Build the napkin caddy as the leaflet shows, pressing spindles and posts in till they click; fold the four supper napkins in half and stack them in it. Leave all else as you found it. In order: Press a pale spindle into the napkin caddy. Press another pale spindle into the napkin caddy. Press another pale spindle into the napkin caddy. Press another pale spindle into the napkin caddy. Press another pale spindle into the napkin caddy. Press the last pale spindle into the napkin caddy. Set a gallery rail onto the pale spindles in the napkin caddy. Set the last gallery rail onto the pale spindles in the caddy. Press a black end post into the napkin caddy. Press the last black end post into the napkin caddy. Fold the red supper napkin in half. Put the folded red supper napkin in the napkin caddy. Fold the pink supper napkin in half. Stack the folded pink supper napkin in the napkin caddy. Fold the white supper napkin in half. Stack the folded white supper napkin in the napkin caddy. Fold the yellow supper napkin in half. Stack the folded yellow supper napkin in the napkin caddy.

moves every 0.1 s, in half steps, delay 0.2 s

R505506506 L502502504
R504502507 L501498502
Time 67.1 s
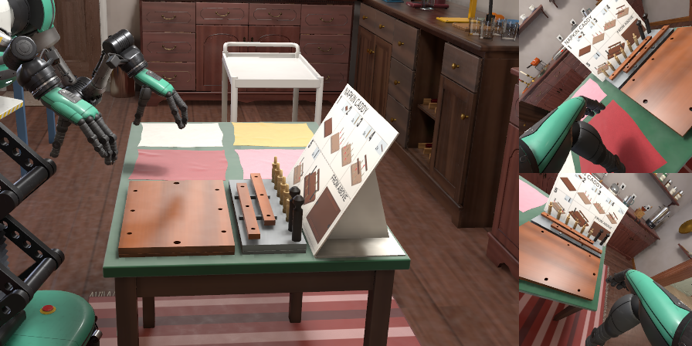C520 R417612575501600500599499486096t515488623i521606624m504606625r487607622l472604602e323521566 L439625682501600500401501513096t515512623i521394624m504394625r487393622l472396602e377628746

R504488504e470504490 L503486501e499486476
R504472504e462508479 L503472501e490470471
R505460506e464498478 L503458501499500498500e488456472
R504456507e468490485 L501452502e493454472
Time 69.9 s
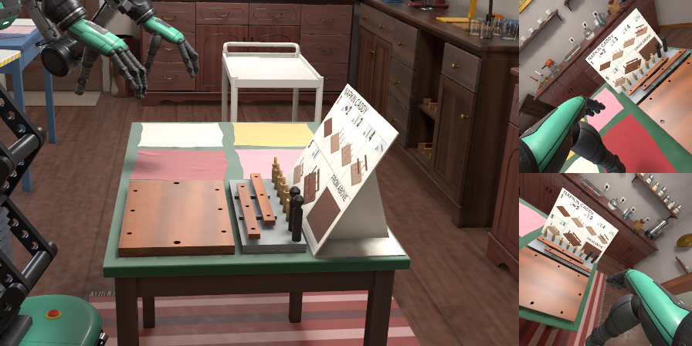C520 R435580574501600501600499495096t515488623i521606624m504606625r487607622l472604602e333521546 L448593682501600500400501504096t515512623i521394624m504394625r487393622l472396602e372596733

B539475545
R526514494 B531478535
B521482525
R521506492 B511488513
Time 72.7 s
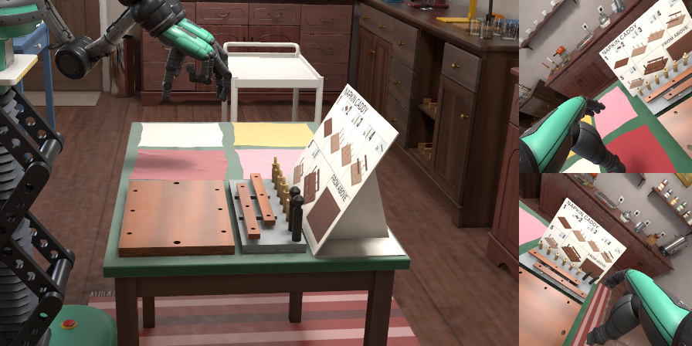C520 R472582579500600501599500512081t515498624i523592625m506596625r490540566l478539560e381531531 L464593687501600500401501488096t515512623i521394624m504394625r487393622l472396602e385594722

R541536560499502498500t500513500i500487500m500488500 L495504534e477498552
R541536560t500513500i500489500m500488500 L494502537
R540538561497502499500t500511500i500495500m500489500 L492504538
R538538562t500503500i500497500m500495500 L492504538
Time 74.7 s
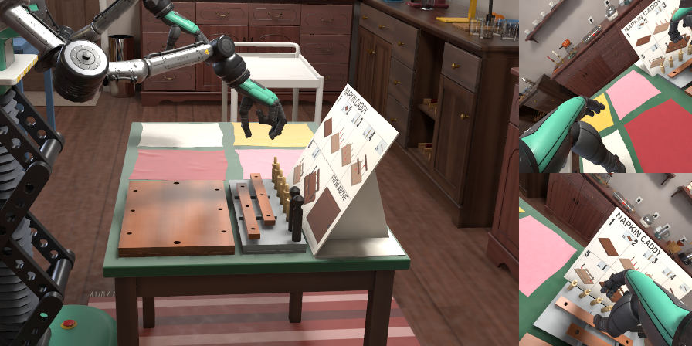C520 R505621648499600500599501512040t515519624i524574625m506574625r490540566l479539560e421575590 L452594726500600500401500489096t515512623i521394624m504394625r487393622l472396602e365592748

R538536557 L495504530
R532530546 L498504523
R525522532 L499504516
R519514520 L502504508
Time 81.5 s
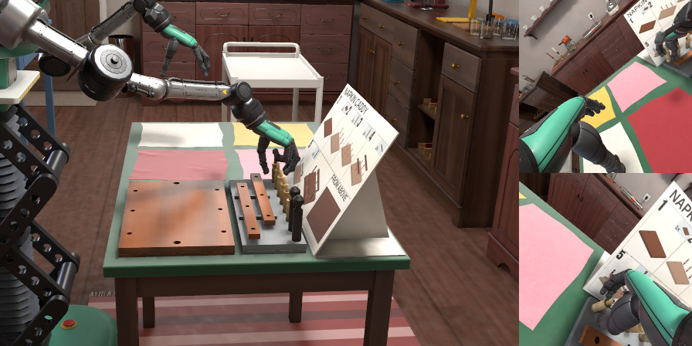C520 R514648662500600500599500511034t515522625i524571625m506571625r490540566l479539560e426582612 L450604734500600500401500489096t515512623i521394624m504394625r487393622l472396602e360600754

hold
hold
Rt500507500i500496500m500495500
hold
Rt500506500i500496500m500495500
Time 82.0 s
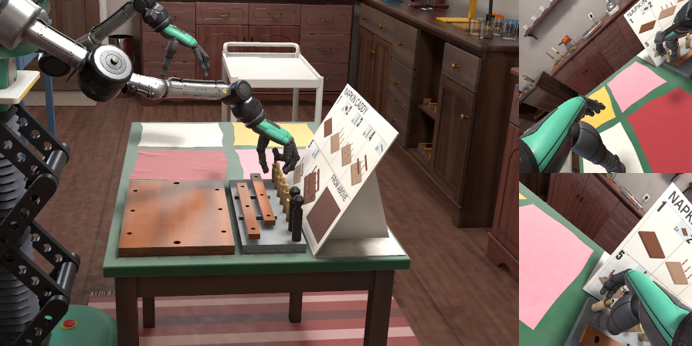C520 R514647662500600500599500511033t515523625i524571625m506571625r490540566l479539560e426582612 L450604734500600500401500489096t515512623i521394624m504394625r487393622l472396602e360600754

Rt500505500i500496500m500495500
Rt500505500i500496500m500495500
Rt500505500i500496500m500495500
Rt500505500i500496500m500495500
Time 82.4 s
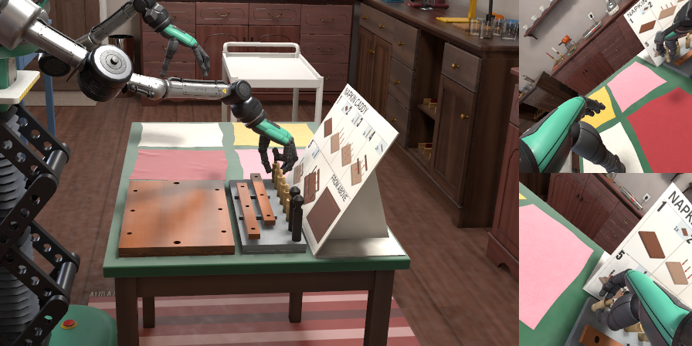C520 R514647662500600500599500511019t515531625i524566625m506564625r490540566l479539560e426582612 L450604734500600500401500489096t515512623i521394624m504394625r487393622l472396602e360600754

Rt500505500i500496500m500495500
Ri500496500m500495500
Rt500502499i500499500m500499499
Rt501515494i499495498m500494496r500500499l500500499
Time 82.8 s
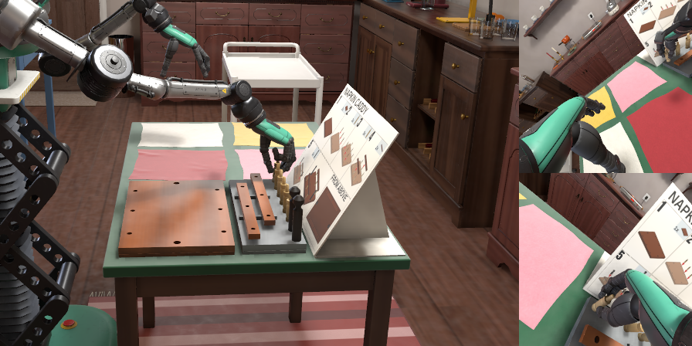C520 R514647662500600500599500511010t516535625i524561625m506559626r490540566l479539560e426582612 L450604734500600500401500489096t515512623i521394624m504394625r487393622l472396602e360600754

Rt503529487i498489495m499488493r500500497l500500497
Rt504537480i497482492m499482490
Rt504535482r500500497l501501497
Rt503532483i496479491m501488494r500500497l501501498
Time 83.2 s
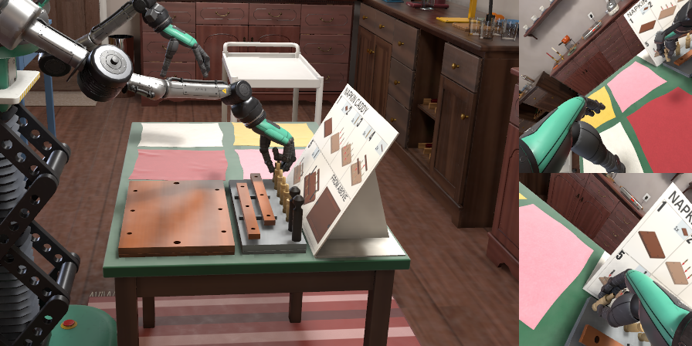C520 R514647662500600500599500511005t516539624i524561625m505557624r490540564l479539558e426582612 L450604734500600500401500489096t515512623i521394624m504394625r487393622l472396602e360600754

Rt503527486i494477491m501501502r500500497l501501498
Ri493477490r500500497l500500498
Rt502524488i493478491m500501501r500500497l500500498
Rt503526486m500500501l500500498
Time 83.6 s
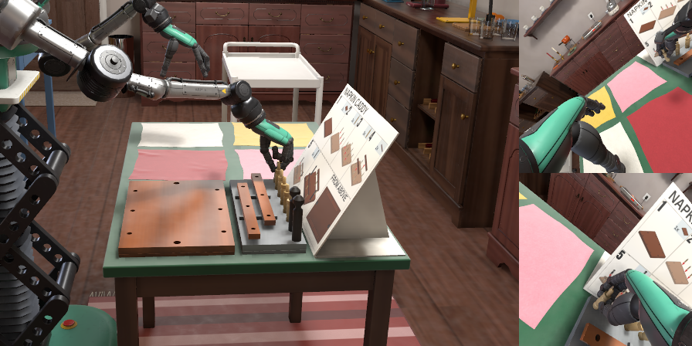C520 R514647662500600500599500511000t516543622i525564626m505547620r490540560l479540554e426582612 L450604734500600500401500489096t515512623i521394624m504394625r487393622l472396602e360600754

Rt504528484i495473488r500501497l500501498
Rt504529484i493472488m500498500l500501498
Rt504527486i492474489
Rt504519492i492480492m501500501r499501499l500501499
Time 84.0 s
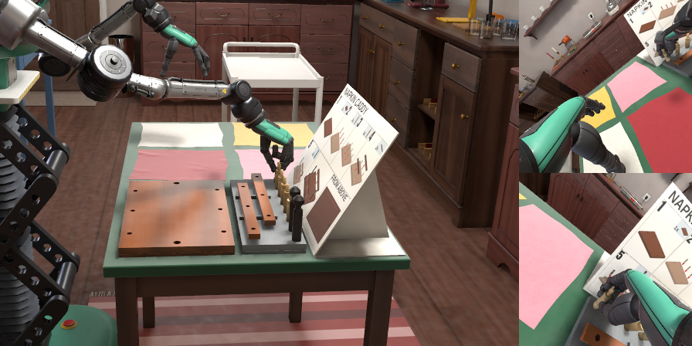C520 R514647661500600500599500511000t515544622i528560625m505549622r490541557l479541552e426582612 L450604734500600500401500489096t515512623i521394624m504394625r487393622l472396602e360600754

hold
Rt504522489i494493498m500492496r499502499
Rt504524487i494490496m500490494
Rt504527484i494487494m500488493
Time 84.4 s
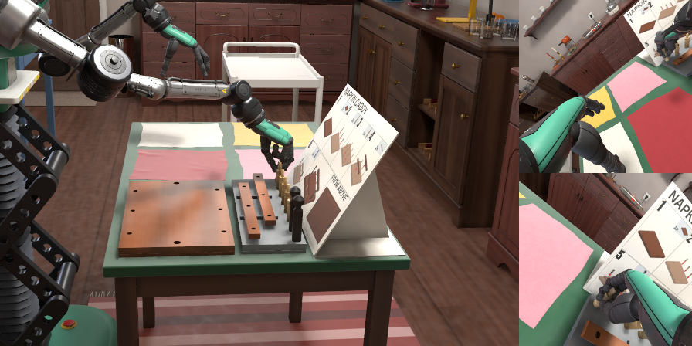C520 R514647661500600500599500511000t515547622i527555624m505551623r490542556l478542551e426582612 L450604734500600500401500489096t515512623i521394624m504394625r487393622l472396602e360600754

Rt498489502i502507500m500494495r500499500l501500500
Rt498481502i501507500m500492494
Rt499480503i500507500m500491493
Rt497478501i499508499m501492493
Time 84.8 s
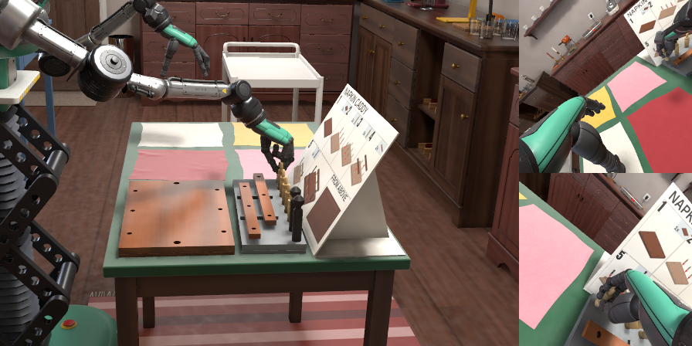C520 R514647662500600500599500511000t515541623i528562625m505547619r490542556l478542551e426582612 L450604734500600500401500489096t515512623i521394624m504394625r487393622l472396602e360600754

Rt497487501i498504499m501496496
Rt498495500i499498499m500503501
Ri498495500m499506504
Rt500502500i497494501m500505505
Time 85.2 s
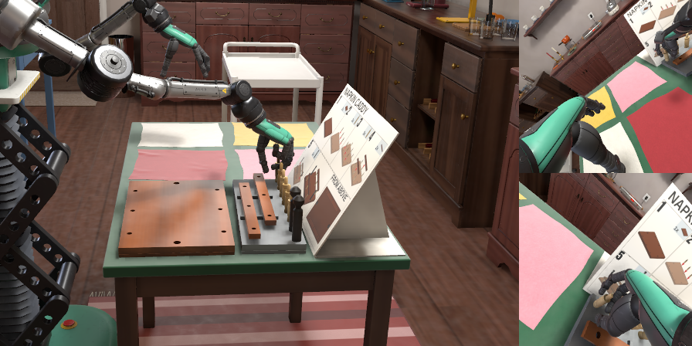C520 R514647662500600500599500511018t512521624i527568624m505541613r490542556l479542551e426582612 L450604734500600500401500489096t515512623i521394624m504394625r487393622l472396602e360600754

Ri496496501
Ri498498501m500501501
Ri499500500
Ri499500500
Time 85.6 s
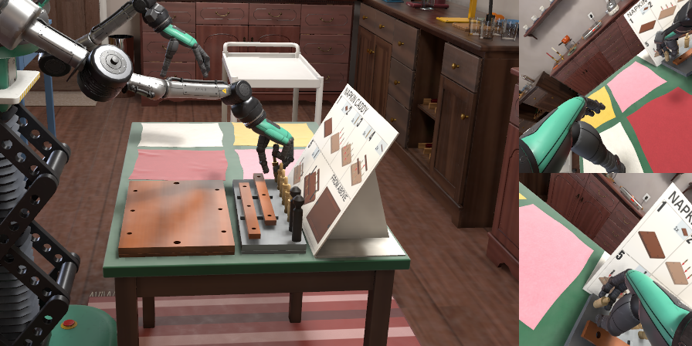C520 R514647662500600500599500511016t512523624i523562625m505546618r490542556l479542551e426582612 L450604734500600500401500489096t515512623i521394624m504394625r487393622l472396602e360600754

Ri498500500
Rt500499500i498510500m499513506
Ri499509500m500511505
Ri500509500m500511504
Rm500510502
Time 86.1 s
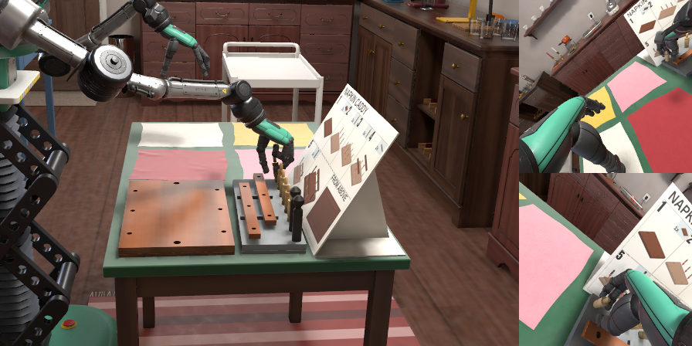C520 R514647662500600500599500511019t512523624i521565625m504549620r490542556l479542551e426582612 L450604734500600500401500489096t515512623i521394624m504394625r487393622l472396602e360600754

Rm500510502
Rm500511501
Rm500510501
hold
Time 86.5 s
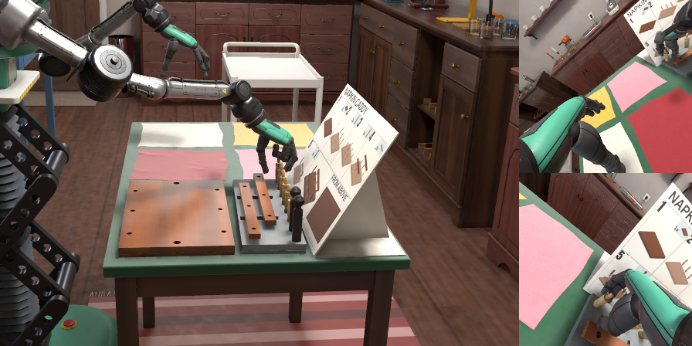C520 R514647662500600500599500511033t512522624i521574625m504566625r490542556l479542551e426582612 L450604734500600500401500489096t515512623i521394624m504394625r487393622l472396602e360600754

hold
hold
R513502498
R512488501
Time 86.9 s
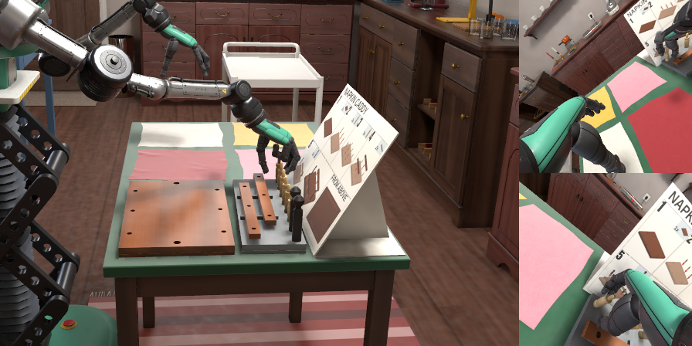C520 R514647662500600500599500511037t512522624i521574625m504574625r490542556l479542551e426582612 L450604734500600500401500489096t515512623i521394624m504394625r487393622l472396602e360600754

R513472503500500500500
R512462505
R512458505
R511462504
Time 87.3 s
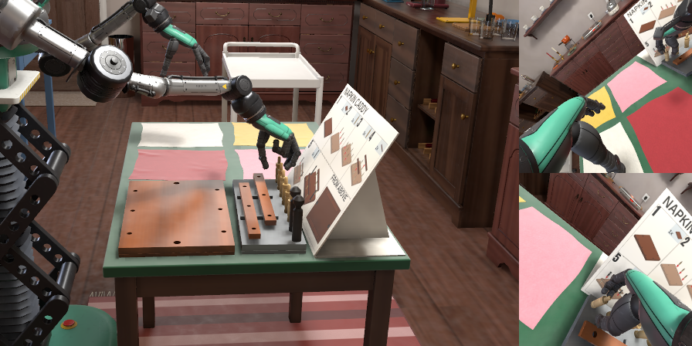C520 R514643661500600500599500511037t512522624i521574625m504574625r490542556l479542551e427582610 L450604734500600500401500489096t515512623i521394624m504394625r487393622l472396602e360600754

R511472504
R511484504
R511494504
R511502504
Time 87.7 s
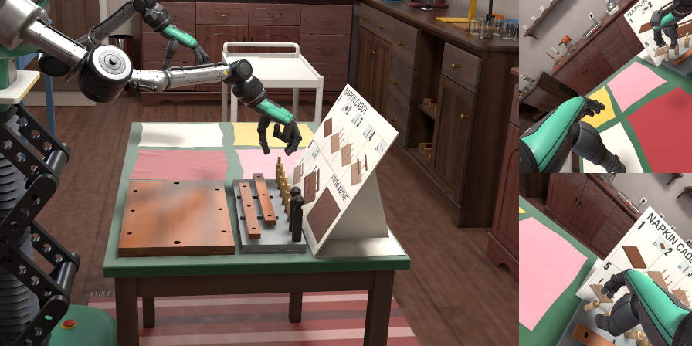C520 R514634661501600500599499511037t512522624i521574625m504574625r490542556l479542551e427581607 L450604734500600500401500489096t515512623i521394624m504394625r487393622l472396602e360600754

hold
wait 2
Rt500496501i499505501m500496498
Rt501486502i498514502m500483487r500500502
Rt502479501i496525500m501471467r500499504l500499501
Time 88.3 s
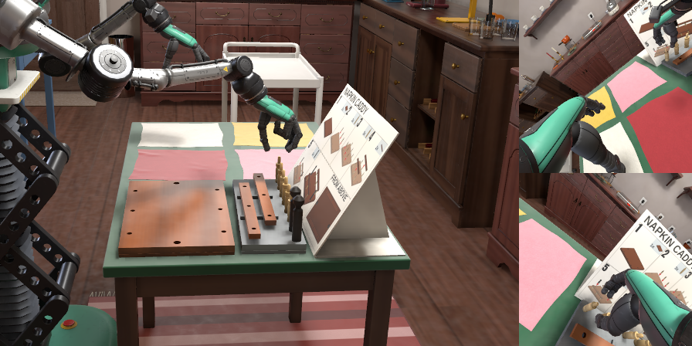C520 R515633661500600500599500511037t512521624i521574625m504574625r490542556l479542551e428580607 L450604734500600500401500489096t515512623i521394624m504394625r487393622l472396602e360600754

Rt503473498i495524498m502476459r500499508l501498505
Rt502480497i496514497m502489466l500499505
Rt501488498i498507498m501498486l500499504
Rt500495499m500499494r500500502
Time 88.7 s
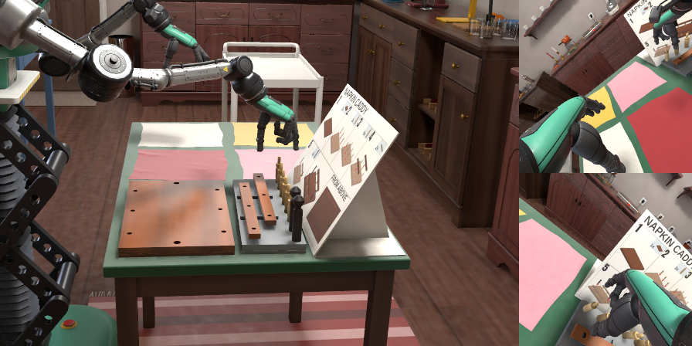C520 R515633661500600500599500511062t515496625i516602625m506544586r490540562l479540554e428580607 L450604734500600500401500489096t515512623i521394624m504394625r487393622l472396602e360600754

Rm500500497r500500502l500500502
Rt500503501i500496501l501499503
Rt500509501i500490501
Rt500514501i500488500
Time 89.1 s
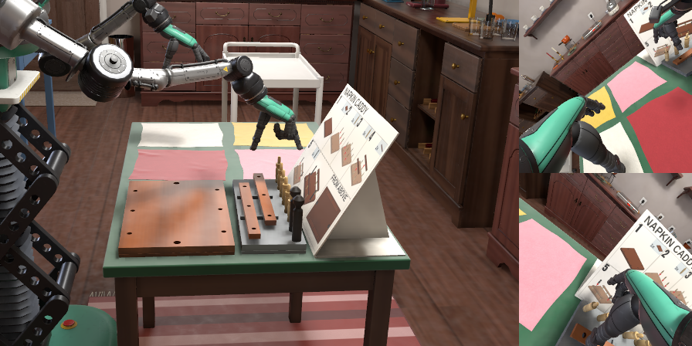C520 R514633661500600500599500511070t515488623i515604624m506543576r490540565l478540557e428580607 L450604734500600500401500489096t515512623i521394624m504394625r487393622l472396602e360600754

Rt500513500i500492499
Rt500511500i500491500
Rt500512500i500488500
Rt500513500i500488500
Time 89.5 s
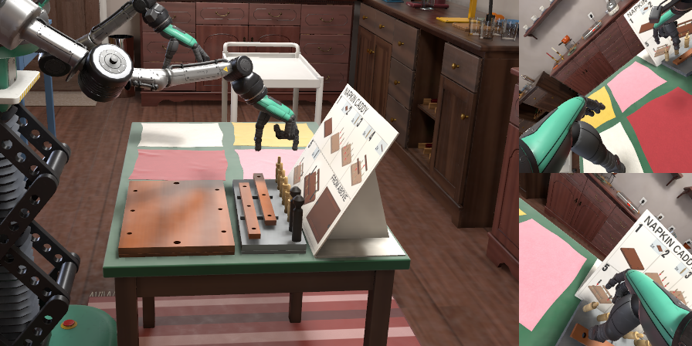C520 R514633661500600500599500511050t515502624i515590625m506544575r490541566l479539559e428580607 L450604734500600500401500489096t515512623i521394624m504394625r487393622l472396602e360600754

Rt500511500i500489500
Rt500509500i500495500
Rt500507500i500495500
Rt500502500i500495500
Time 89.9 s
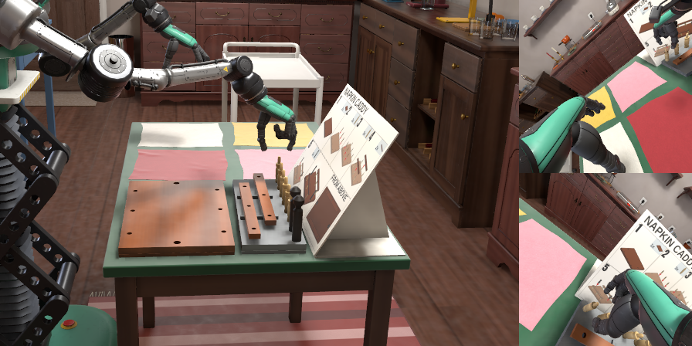C520 R514633661500600500599500511029t515516624i515577625m506544575r490541566l479539559e428580607 L450604734500600500401500489096t515512623i521394624m504394625r487393622l472396602e360600754

Rt500503500
Rt500506499i500493499m500500499r500500499
Rt500502500i500499500r500499500
hold
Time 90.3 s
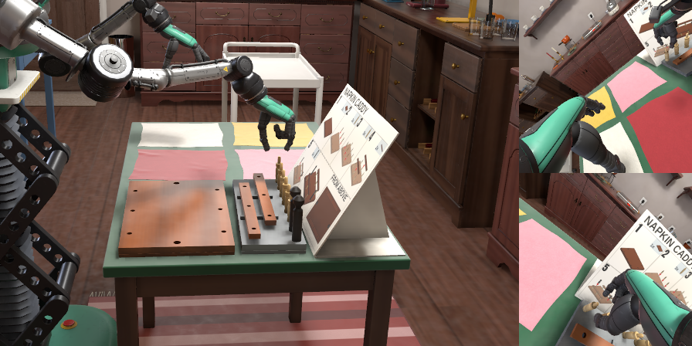C520 R514633661500600500599500511020t515522625i515571626m506544575r490541566l479539559e428580607 L450604734500600500401500489096t515512623i521394624m504394625r487393622l472396602e360600754

hold
Rm500500501
Rr500501500
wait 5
R513508503
R515514503
R518518504
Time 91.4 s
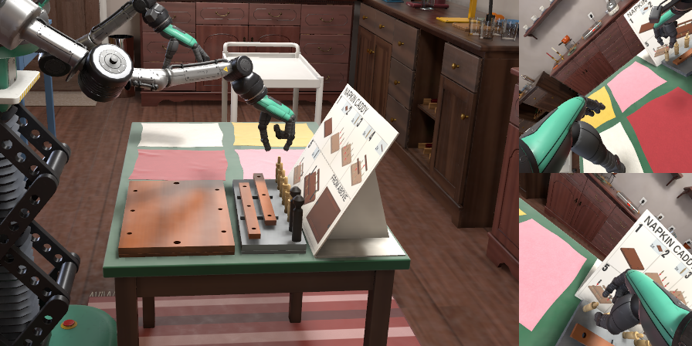C520 R514633661500600500599500511017t515524625i515569626m506543575r490540566l479539559e428580607 L450604734500600500401500489096t515512623i521394624m504394625r487393622l472396602e360600754

R519524502499500503500
R517528503
R514534502
R514538497
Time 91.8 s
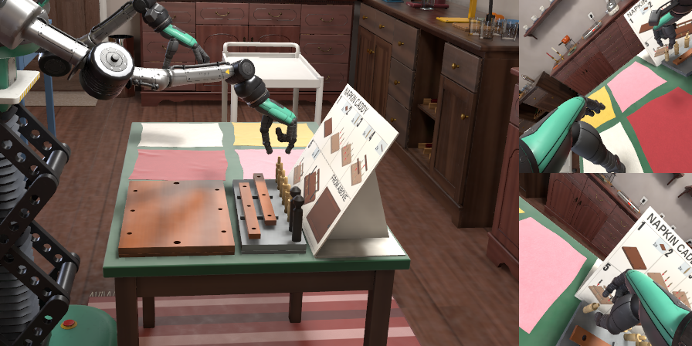C520 R516635661500600500599500511017t515524625i515569626m506543575r490540566l479539559e428580609 L450604734500600500401500489096t515512623i521394624m504394625r487393622l472396602e360600754

R513540495498502501500
R513540495
R512542494
R513542491499504503500
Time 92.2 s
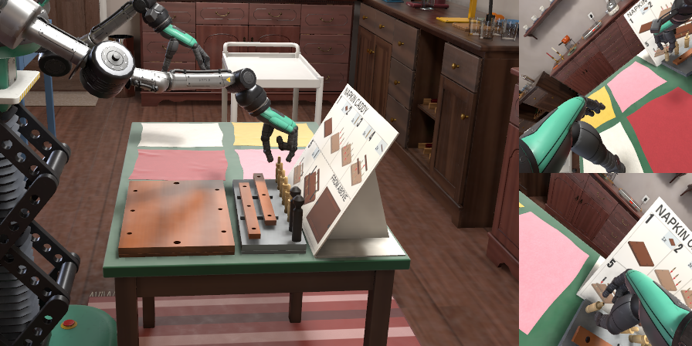C520 R516640661500600500599500512017t515524625i515569626m506543575r490540566l479539559e428580612 L450604734500600500401500489096t515512623i521394624m504394625r487393622l472396602e360600754

R515540490
R515534490
R514530488
R513528487
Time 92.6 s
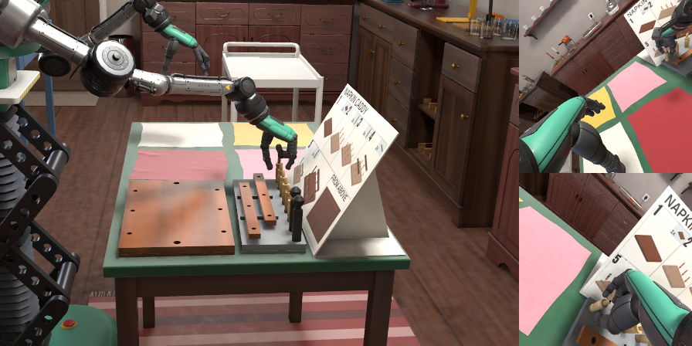C520 R516645662500600500599500511017t515524625i515569626m506543575r490540566l479539559e427580614 L450604734500600500401500489096t515512623i521394624m504394625r487393622l472396602e360600754

hold
hold
hold
hold
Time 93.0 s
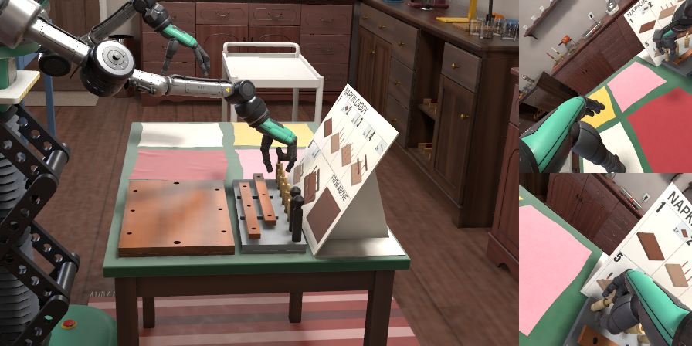C520 R516647661500600500599500511017t515524625i515569626m506543575r490540566l479539559e427580615 L450604734500600500401500489096t515512623i521394624m504394625r487393622l472396602e360600754

Rt500506500i499495500
hold
Rt500506500i500494500
Rt500505500i501494500
Rt500504500i501494500
Rt500505500i501494500
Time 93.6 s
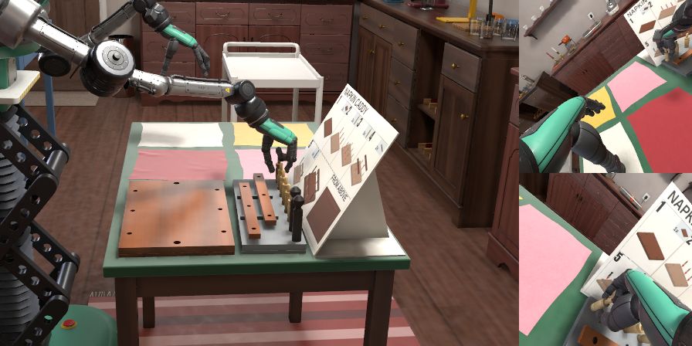C520 R516647661500600500599500511008t515530625i515564626m506543575r490540566l479539559e427580615 L450604734500600500401500489096t515512623i521394624m504394625r487393622l472396602e360600754

Rt500501500i500497500
Rt501508497i501492497m500500499r500500499l500500499
Rt501516495i502485494m500500497r500500497l500500498
Rt502521492i503480492l501500497
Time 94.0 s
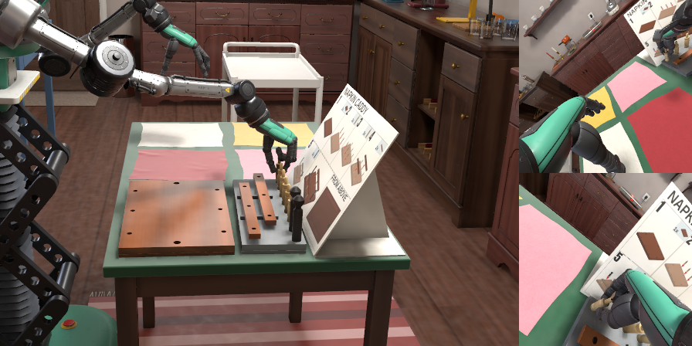C520 R516647661500600500599500511004t515532625i516560626m506544575r490540566l479539559e427580615 L450604734500600500401500489096t515512623i521394624m504394625r487393622l472396602e360600754

Ri503481492m500500497r500500497
Rm500500497r500500497l501501497
Ri504480492m500500497r500500497
Rt502517495i503483494m500500497r500500497l500500498
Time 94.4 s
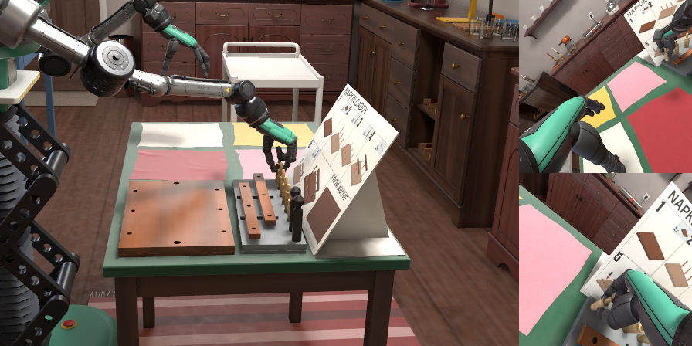C520 R516647661500600500599500511002t515534624i516559625m507544572r490540563l479539557e427580615 L450604734500600500401500489096t515512623i521394624m504394625r487393622l472396602e360600754

Rt501511497i502489496m500500497r500500497l500500498
Rt501509498i500491497m500500497l500500498
Rm500500497r500501497l500501498
Rm500500497
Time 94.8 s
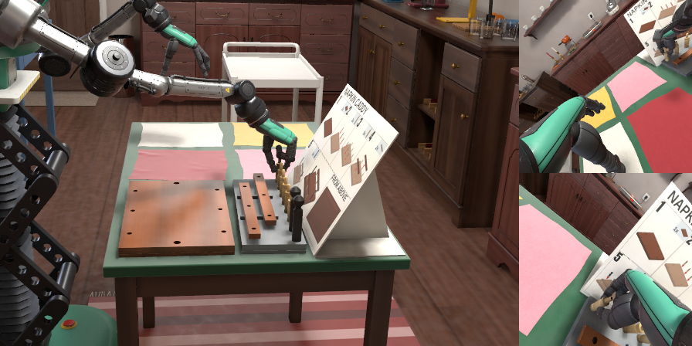C520 R516647661500600500599500511002t515534624i516559626m507544568r490540560l479540554e427580615 L450604734500600500401500489096t515512623i521394624m504394625r487393622l472396602e360600754

Rm500500497l500501499
hold
Rm500501499r499501499l500501499
hold
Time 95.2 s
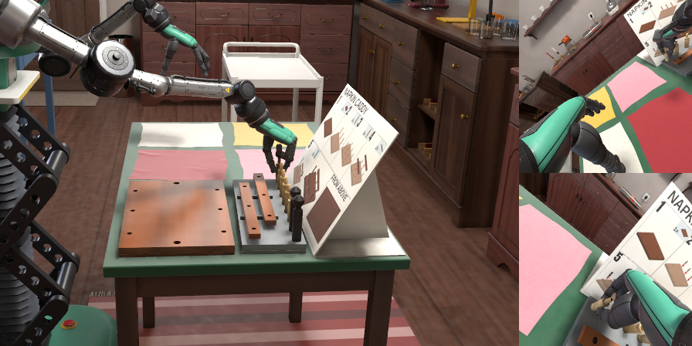C520 R516647661500600500599500511003t515533625i516559626m507544563r490541557l478541552e427580615 L450604734500600500401500489096t515512623i521394624m504394625r487393622l472396602e360600754

hold
R513516491
R514510493497502504500
R514504493
R513498495
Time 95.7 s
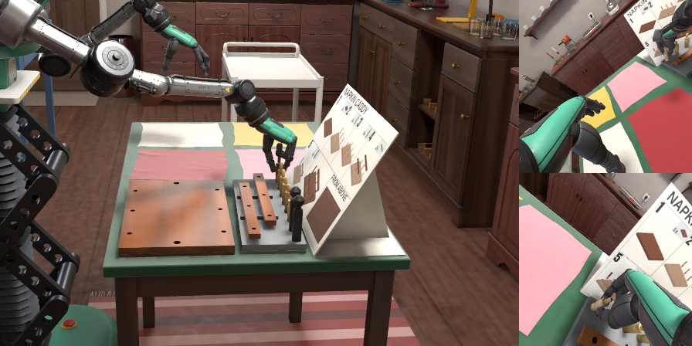C520 R516646661500600500599500511003t515533625i516559626m507545563r490542556l478542551e427580614 L450604734500600500401500489096t515512623i521394624m504394625r487393622l472396602e360600754

R513494495
R513490500499500503500
R512490501
R512494501
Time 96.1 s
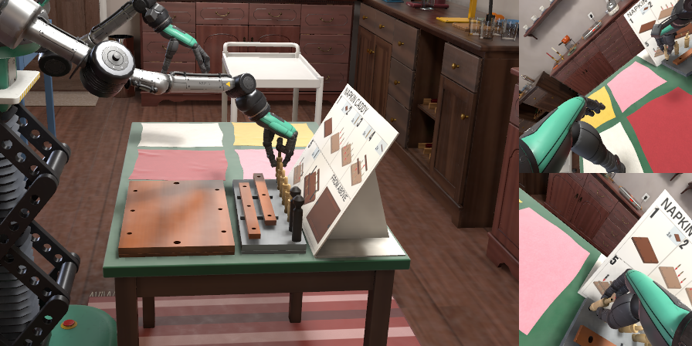C520 R516642661499600500599501511003t515533625i516559626m507545563r490542556l478542551e428580612 L450604734500600500401500489096t515512623i521394624m504394625r487393622l472396602e360600754

R512498501e495514455
R514500502500500500500
hold
hold
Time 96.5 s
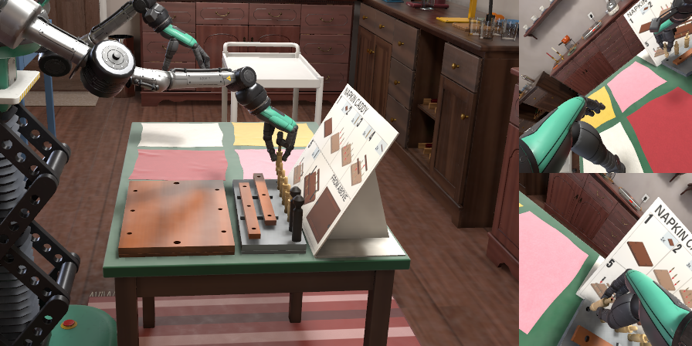C520 R516639661499600499599501511003t515533625i516559626m507545563r490542556l478542551e428579611 L450604734500600500401500489096t515512623i521394624m504394625r487393622l472396602e360600754

R513508503
hold
R512506501
R510496502
R508486503
R496474497
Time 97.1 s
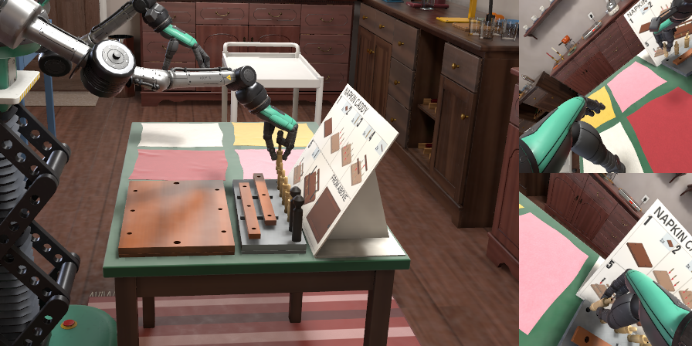C520 R516638661500600500599500511003t515533625i516559626m507545563r490542556l478542551e428579611 L450604734500600500401500489096t515512623i521394624m504394625r487393622l472396602e360600754

R480468492502500499500
R460482482t502511496i502490497r500501500
R445496476t502513496i502488496
R437504474t502515495i502486495
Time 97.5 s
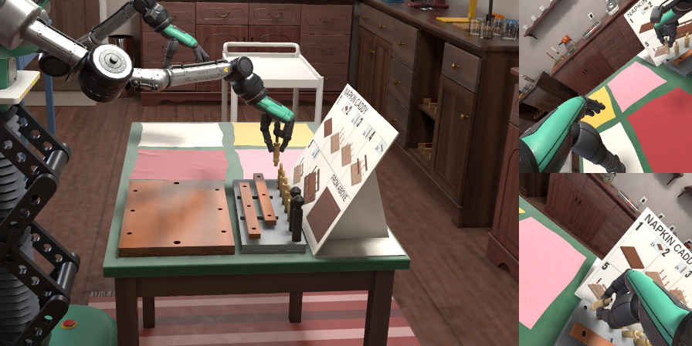C520 R512631660501600500599499511003t515533625i516559626m507545563r490542556l478542551e426583601 L450604734500600500401500489096t515512623i521394624m504394625r487393622l472396602e360600754

R437506474t502516494i503484494
R437506474t502518493i503482493
R437506474t502520493i503480492e457518423
R437510474t502519493i503480492e456512426
